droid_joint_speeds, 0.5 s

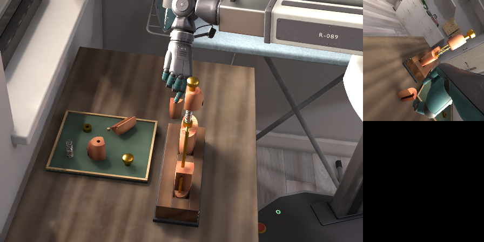R joints 38 80 104 39 -91 -124, 550 -243 98, 20 0 -98, 19 98 4, 23, tips 15 18 122, 15 79 123, 7 34 80, -8 29 72, -18 31 63. Torso joints 710. Base. Camera 930 810 1053, -26 -68 -69, -96 28 9

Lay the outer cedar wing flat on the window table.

[-0.15, 0.02, 0.094, 0.03, 0.23, 1.25, 0.46, 0.000, -0.026, 0.000, 0.000, 0.024, -0.004, -0.001, 0.004, 0.007, 0.000, 0.003, 0.010, -0.001, 0.001, 0.006, 0.000, 0.000, 0.000, 0.000]
